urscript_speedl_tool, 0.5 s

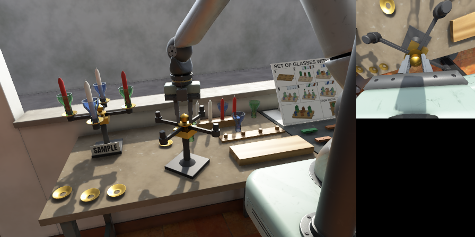R -1 302 691, 0 100 0, 100 0 -7, 29. Base. Camera 488, -3 40 92, 100 7 0

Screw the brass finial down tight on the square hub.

speedl(in_tool([0.000, -0.001, 0.000, 0.00, 0.00, 1.39]), a=5)
rq_move(204)
set_base([0.000, 0.000, 0.000])
